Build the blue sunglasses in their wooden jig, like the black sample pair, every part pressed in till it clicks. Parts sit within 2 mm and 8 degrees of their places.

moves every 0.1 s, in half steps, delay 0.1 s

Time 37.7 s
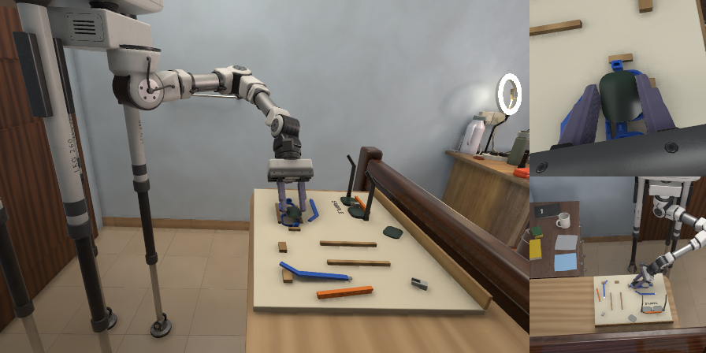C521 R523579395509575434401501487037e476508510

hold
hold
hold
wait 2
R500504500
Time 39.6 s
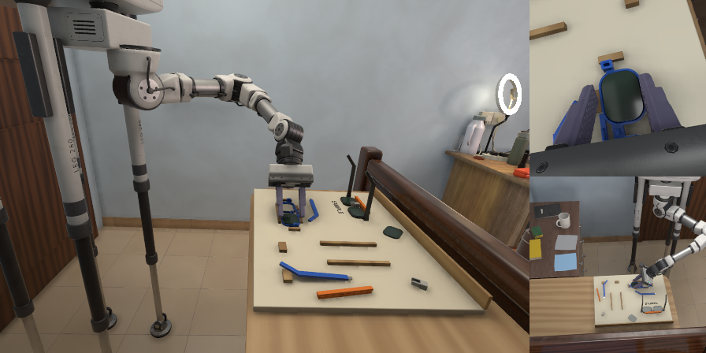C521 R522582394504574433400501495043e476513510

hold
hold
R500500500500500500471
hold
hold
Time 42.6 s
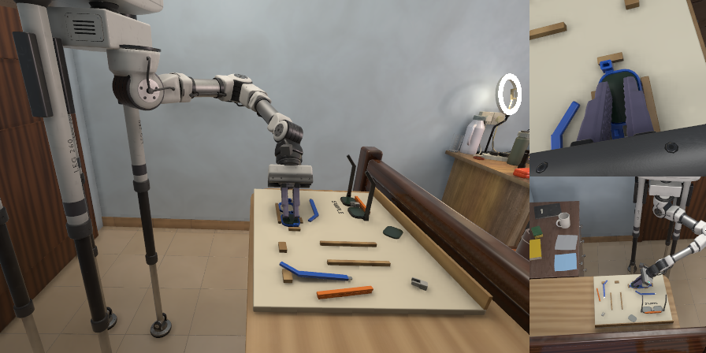C521 R522582394505574433400500493014e476513509

R521474472501464498500
R525478467500460500500e526420454
R528482464500458500500e527458457
R533488464500452500500
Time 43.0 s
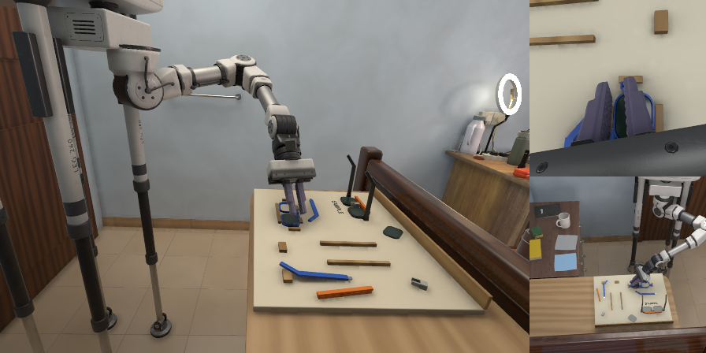C521 R526576389521575437405501470019e481497502

R540488462500448500500
R549490460498442499500
R560490460498434499500
R565494464499430497500e552544418
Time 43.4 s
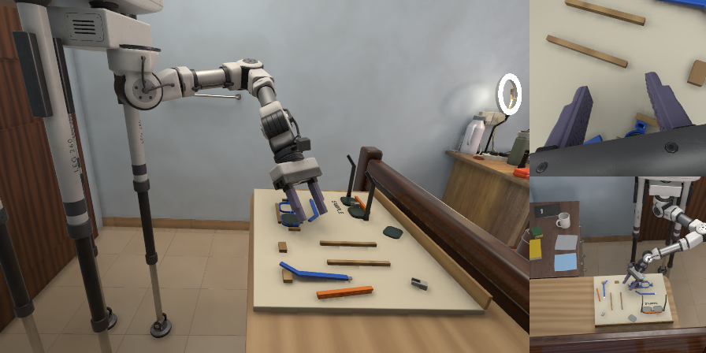C521 R534574380542575449422502438054e488503494

R564496472501432498500e548526412
R564498481500434500500e541522407
R565502490500432500500e534516408
R567508500500430500500
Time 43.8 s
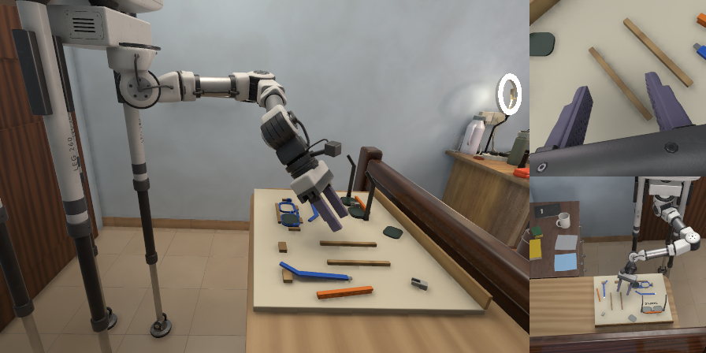C521 R548573374562574475461502408054e498510476

R570506510500428500500
R570508519501428498500
R571512528501428498500
R570516536500428500500
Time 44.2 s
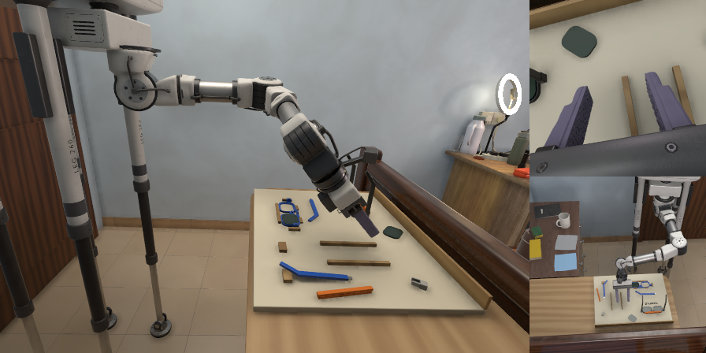C521 R563574375567574510512502401054e503515457

R567520541500428500500
R557522541500434500500
R544522536500444500500
R531520528500458500500
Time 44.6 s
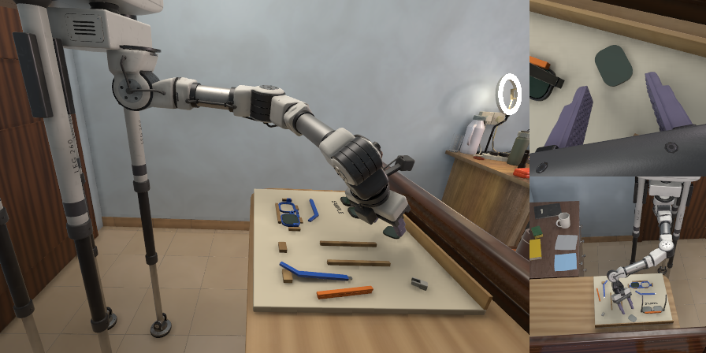C521 R577578383553574542560502420054e504520438

R520514519500472500500
R511510511500484500500
hold
hold
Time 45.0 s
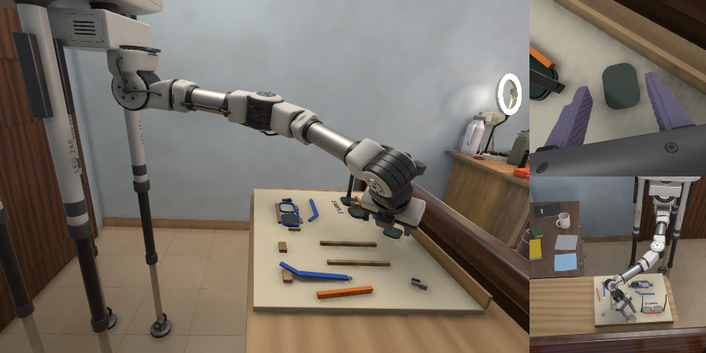C521 R582581388542574553577502436054e502523427

hold
R505502504
R507506505498502499500
R508508508496502498500
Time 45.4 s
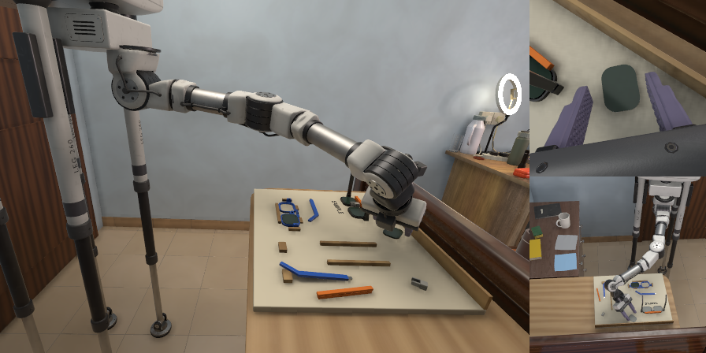C521 R582581388542574553577502436054e502523427

R508508508496504498500
R508508508
R506508507
hold
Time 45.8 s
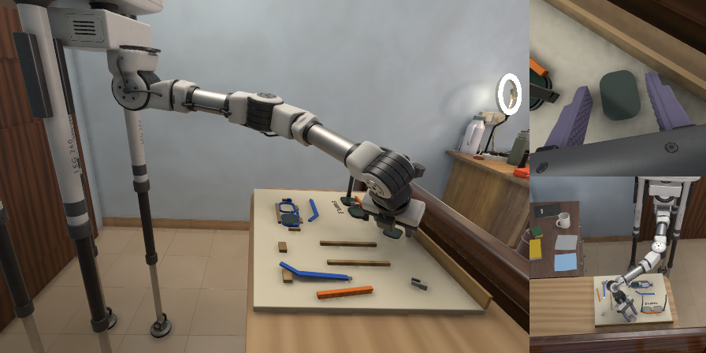C521 R584583390544574551576500435054e502524429

hold
R500500500498502499478
hold
R500500500500500500500
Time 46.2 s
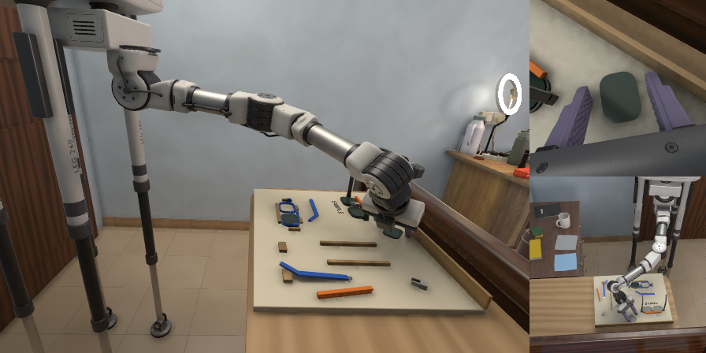C521 R584583390544574550575499434054e502524430

R501500498
hold
hold
hold
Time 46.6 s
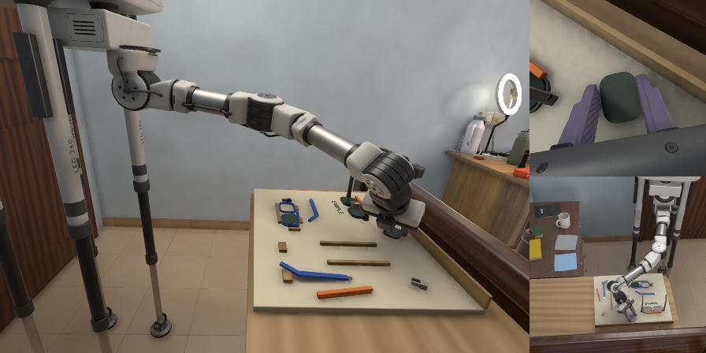C521 R584583390544574550575500434037e502524430

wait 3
R498494499
R496484498500504500500
R487474495500516500500
R476468490500528500500
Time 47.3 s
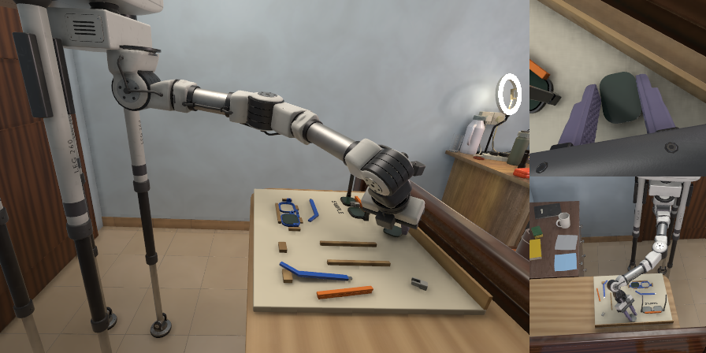C521 R583581389546574549574499432037e503523431

R463468485500540500500
R449470481500552500500
R435476479500562500500
R424480479500568500500
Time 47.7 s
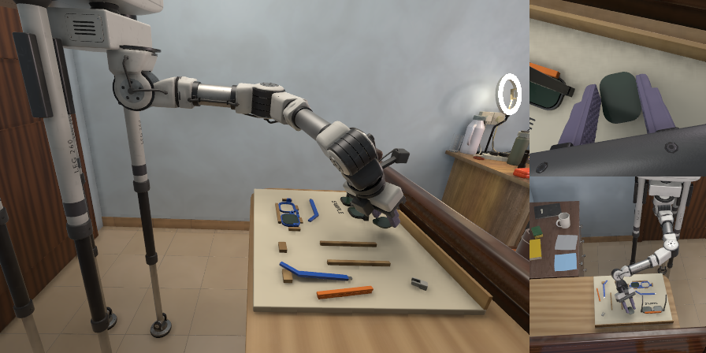C521 R574575386559574531547499412037e504518447

R420486484500570500500
R420490490500570500500
R423494498502568501500
R428496507502566501500e464476596
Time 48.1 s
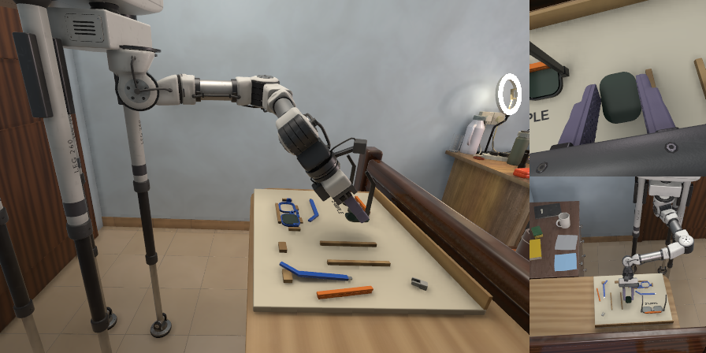C521 R557572383567574498498499400037e500513469

R430500516500566500500e455480603
R431502525500568500500e444480607
R433502535500570500500e434472607
R437508543502570501500e429458598
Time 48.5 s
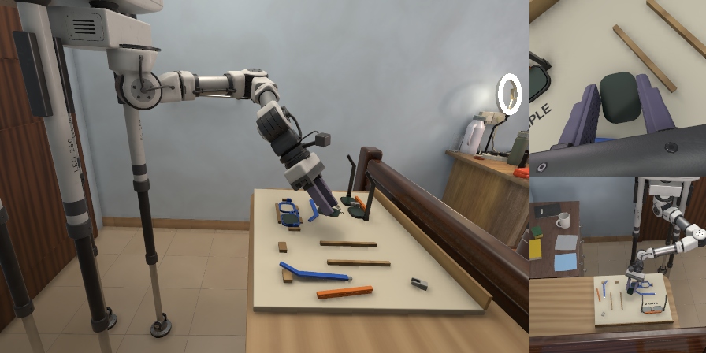C521 R542571387559574467451500413037e491508490

R443510548501570503500e430438575
R448512552501566503500e437410547
R460512548499556502500
R475508539498542499500e468436508
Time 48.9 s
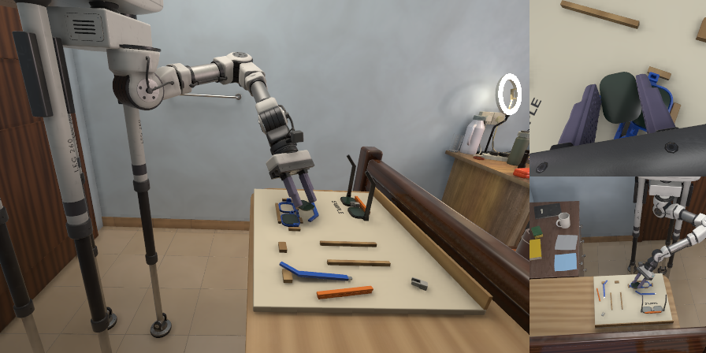C521 R529574398536575444416500446037e477496506

R486508533499534497500e473508528
R486510533500532500500e470576550
R483512536500536500500e466606555
R479516539500542500500e465610546
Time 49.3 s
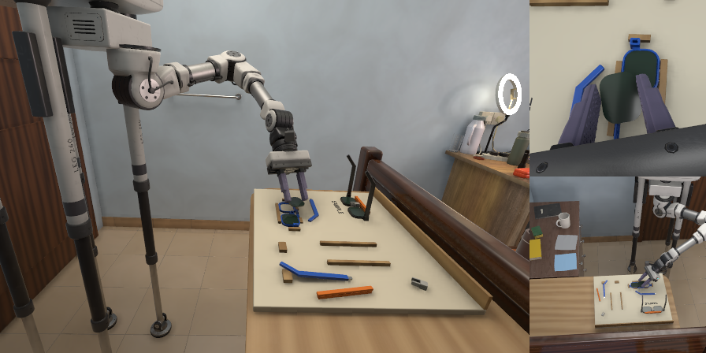C521 R525576405520574436405500470037e470495512

R481518535500540500500
R487516525500530500500
R495510513501518498500
R498504506
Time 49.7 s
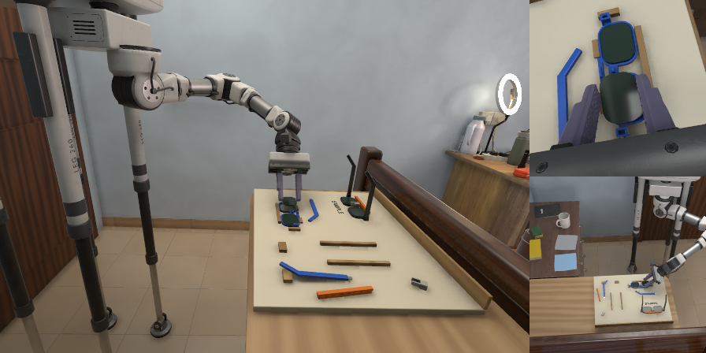C521 R522579411503574433400500494037e464514519

hold
hold
hold
R499502497
R496504494501500503500
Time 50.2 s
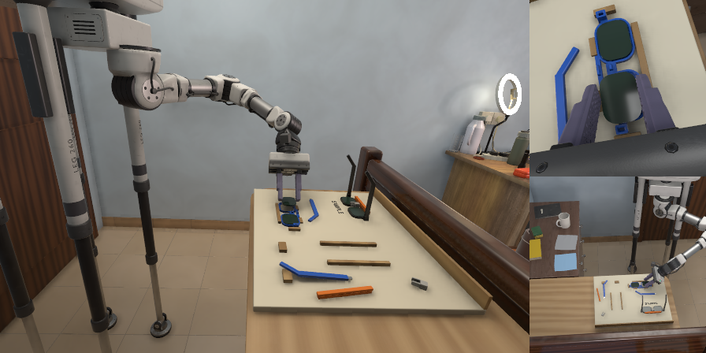C521 R521579412503574433400500496037e464515519

R495506491501498503500
R498508495
R498510499
R500510500
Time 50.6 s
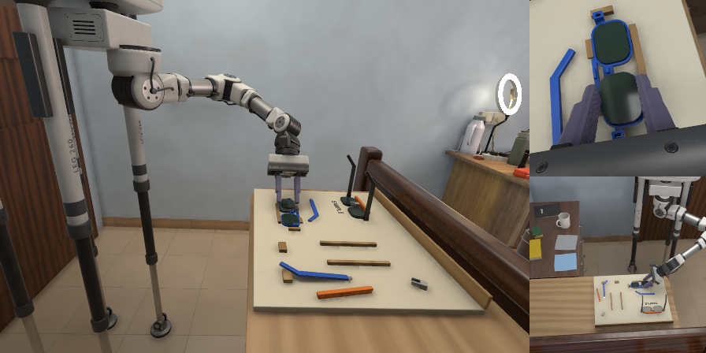C521 R521581410503574433400499495037e465514519

R500508500500500500510
R500504500500500500506
hold
R500500500
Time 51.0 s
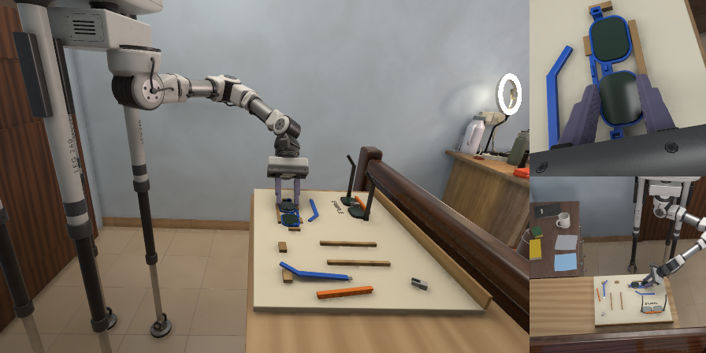C521 R521582410503574433400499495042e465515519

hold
R500498500
R500494500
R499492502
R499494502
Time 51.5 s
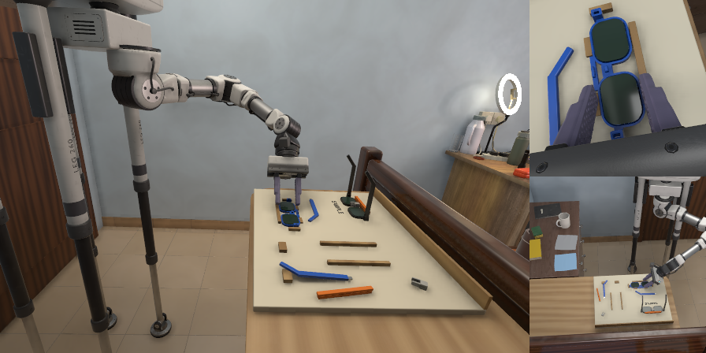C521 R521581410503574433400499495043e465515519

hold
hold
R500500500500500500471
hold
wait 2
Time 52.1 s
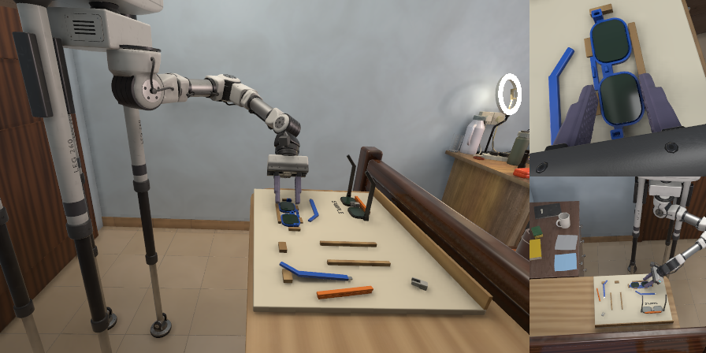C521 R521581411503574433400499495042e465515519

hold
hold
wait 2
R502502501
R502506501
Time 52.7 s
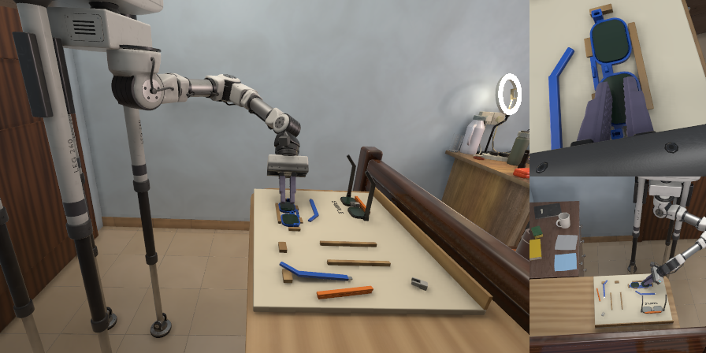C521 R521581411503574433400499495014e465515519

R500510500
R498512499
R500512500
R500516500
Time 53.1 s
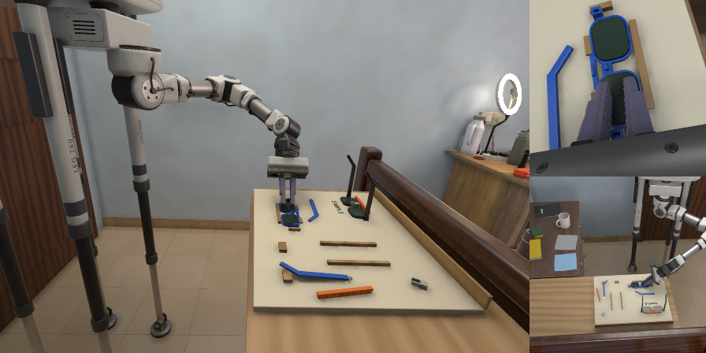C521 R521582411503574433400499495014e465515519

R500522500
R500526500
R500530500
R500536500
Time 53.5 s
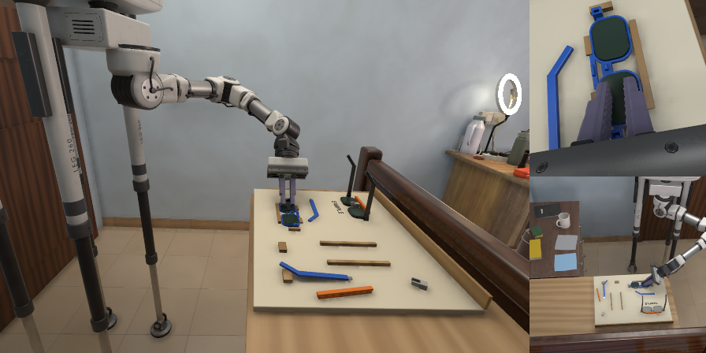C521 R521582411503573432400500495014e464517519

R500538500
R500544500
R503504499504500502500
hold
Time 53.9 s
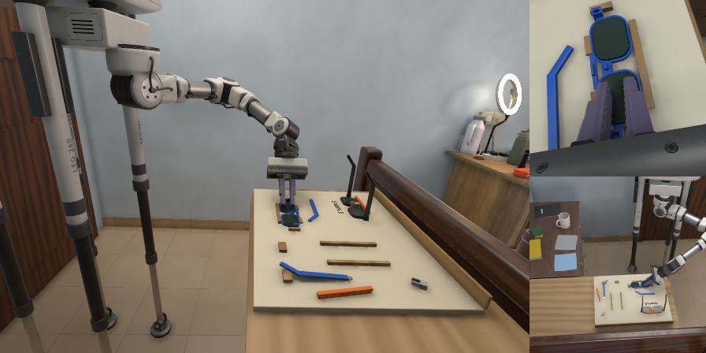C521 R521582411504572431400500495014e464518519

R502506496
hold
hold
hold
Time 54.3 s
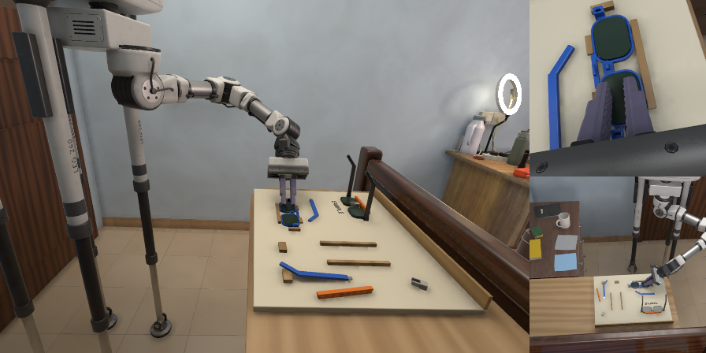C521 R521582411503573432400500495014e464517519

R496500500504500502500
R497492497504498502500
R502478484502488501500
R508466471502476501510
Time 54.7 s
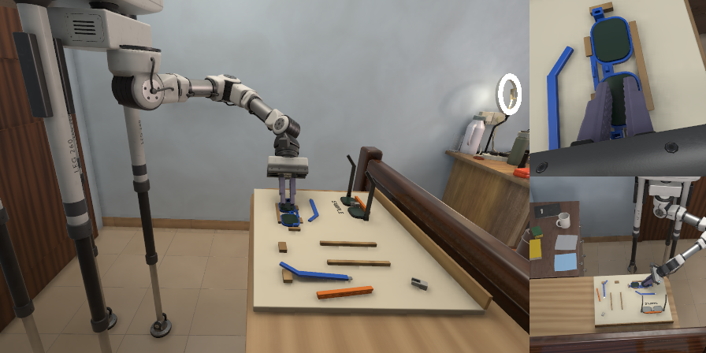C521 R521581410504574433400499493014e465515519

R511466459503466499500
R513470449501460498500
R512474444498462499500e539382432
R510482446498466499500e537434442
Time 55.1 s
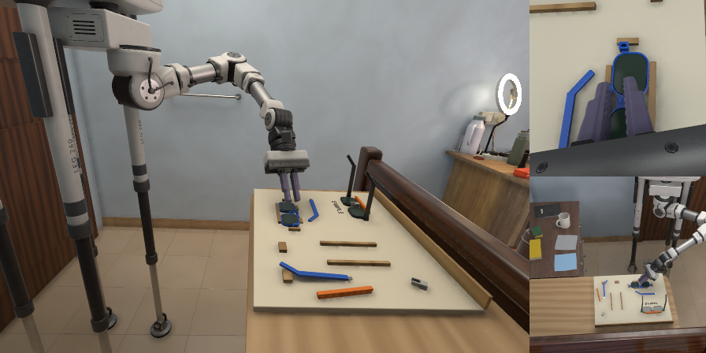C521 R523574401521575438405500468019e470496512

R510488450500468500500e535508469
R514490447500464500500
R520490431500454500500
R525492415498446499500
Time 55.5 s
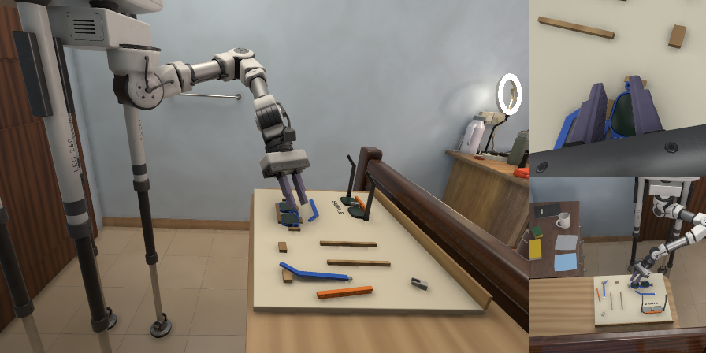C521 R526572389536575445416500445024e479493503

R525494409499444497500e580562397
R525498411501444498500e577542374
R523502408500444500500e568530359
R523508408500444500500
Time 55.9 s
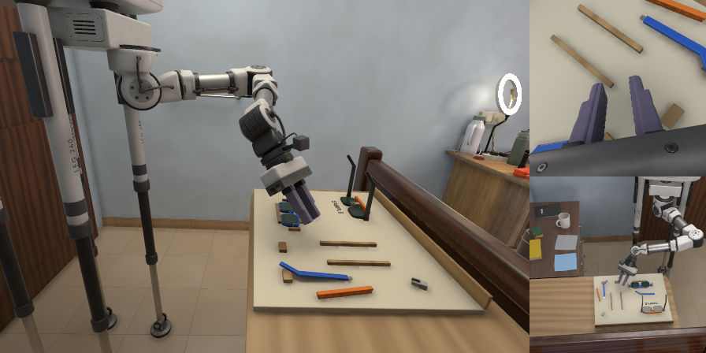C521 R531571370555575464444501417024e495506483

R522512412500446500500
R519514419501446498500
R517520423501448498500
R516524426500448500500
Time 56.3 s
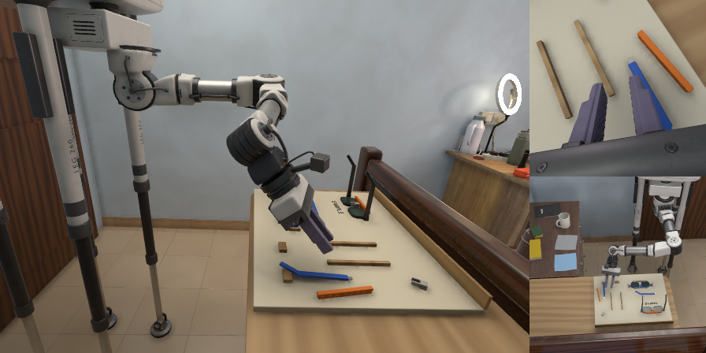C521 R535573351565575489481502402024e504512451

R516530435500450500500
R512530446500458500500
R508524464500470500500
R506514481500482500500
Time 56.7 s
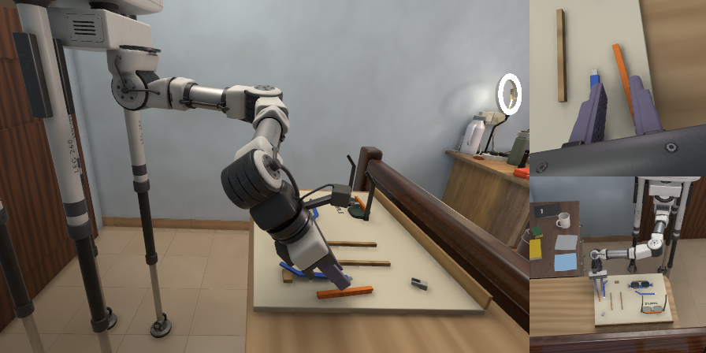C521 R538579338566575511515502401024e501519423

R502508494500492500500
hold
hold
hold
R504502500
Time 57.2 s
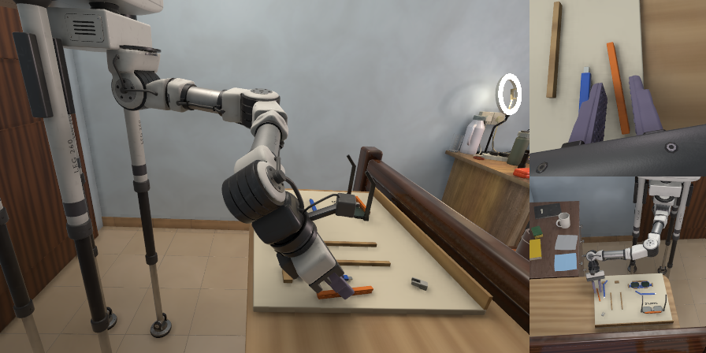C521 R539581337565575515520502402024e500521417

R506504500
R509506504498500499500
R513508505
R513506505499500497500
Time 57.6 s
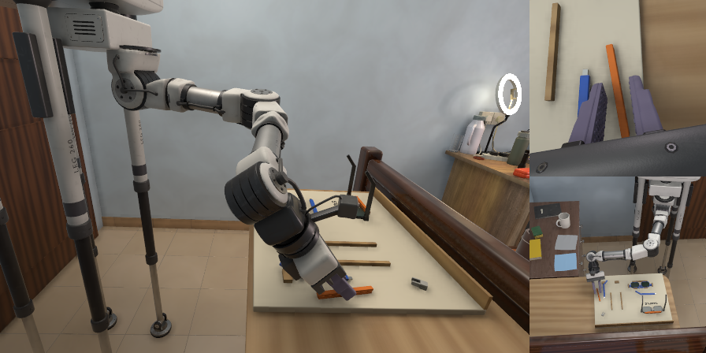C521 R540581337565575514520501402024e500521418

R509504504
hold
hold
R500500500500500500476
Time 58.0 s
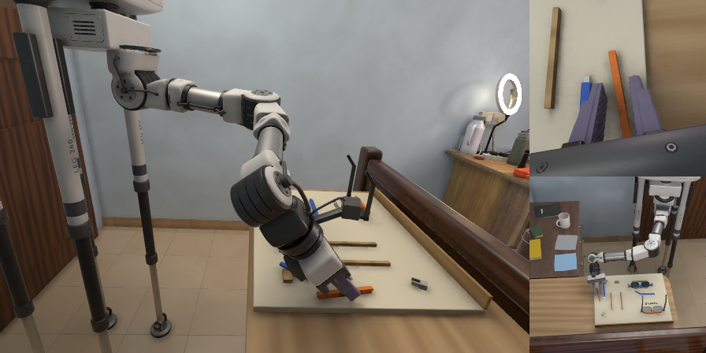C521 R542582338566574514520501402024e500522419

hold
hold
hold
hold
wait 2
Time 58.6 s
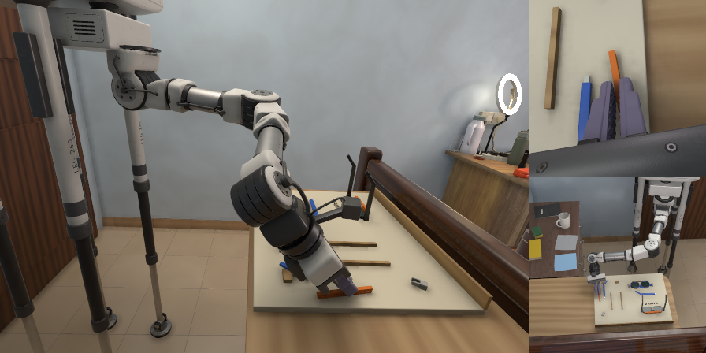C521 R542582338566574514520501402006e500522419

hold
R500494500500502500500
R498486504500504500500
R497474512500514500500
R496466524500526500500
R491462546500540500500
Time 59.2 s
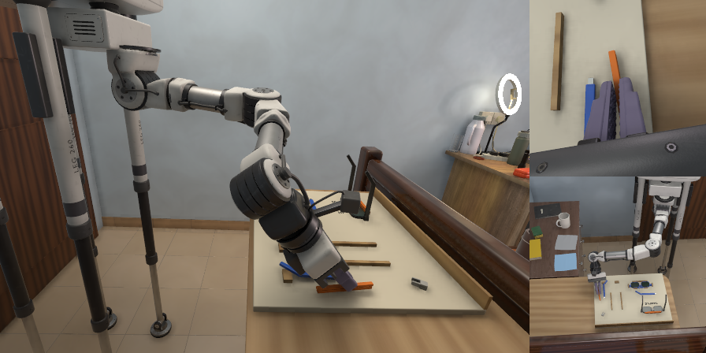C521 R542579339567574511515501401006e501520422

R489464563500552500500
R485472576500558500500
R482478584500560500500e489464665
R480486585502560501500
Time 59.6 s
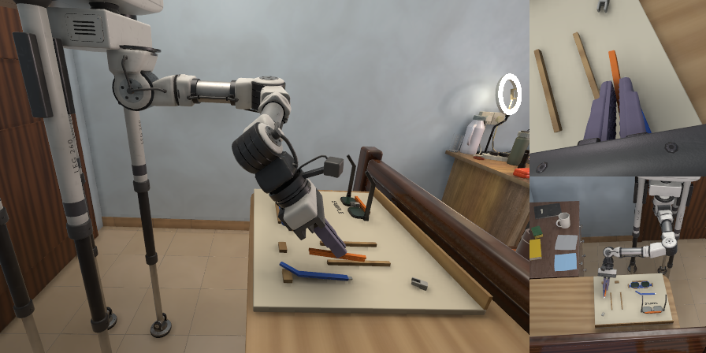C521 R539572351566574487480500402006e504513448

R480492583502558501500
R482496584502558501500
R483500588500560500500e435464635
R482504590500562500500e427448617
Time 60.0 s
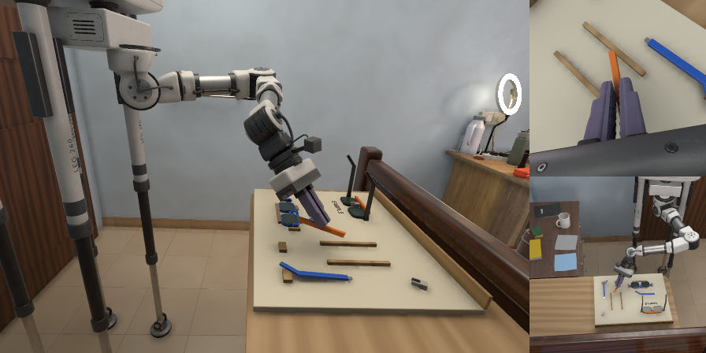C521 R535570369554574461441501420006e496507480

R481508587501562503500
R484508574501552503500e444414546
R493508558500540500500e460432522
R496510550501536498500e471500533
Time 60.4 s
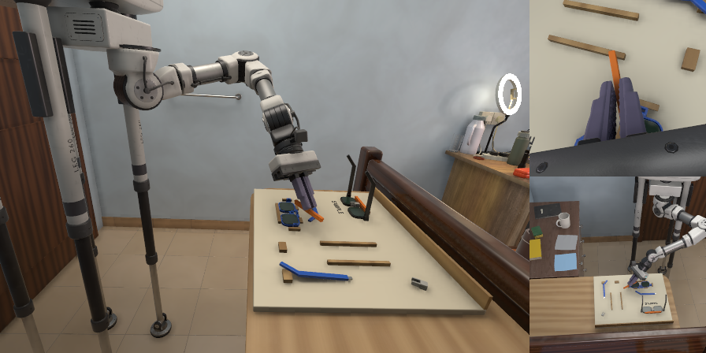C521 R531571387533575442413500452006e482493499

R495512548501536498500e468570560
R492518551500542500500e470612561
R488522549500544500500e472610547
R489518537500536500500
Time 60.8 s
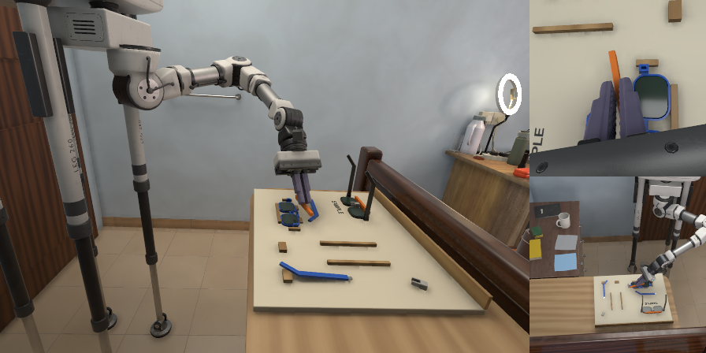C521 R529574398516574435403501477006e475502510

R493514521500524500500
R499508508500512500500
hold
R500500500
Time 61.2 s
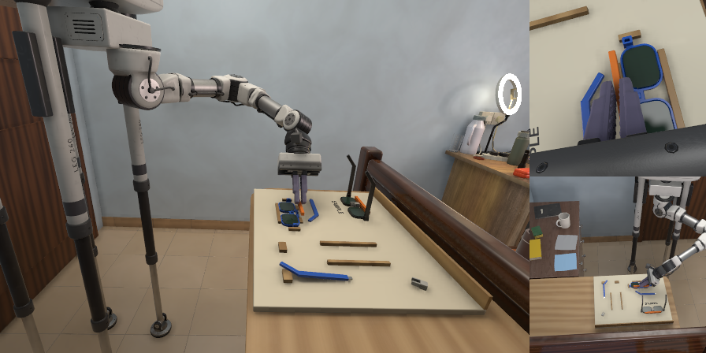C521 R528577403503574433400501496006e472514513

hold
hold
R498504499
R494508498
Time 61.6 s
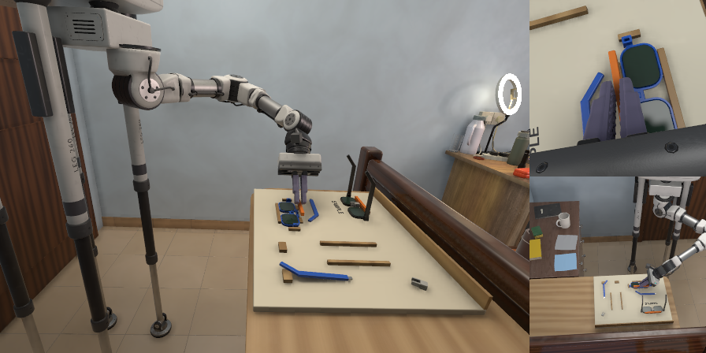C521 R528577403503574433400501496006e472514513

R494510498
R496510498
R498510499
R500510500
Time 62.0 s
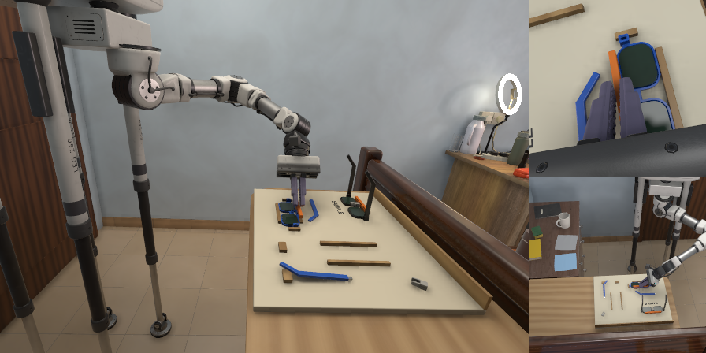C521 R527578403503574433400501496006e472515513

R500508500
R500508500
R500508500
R500510500
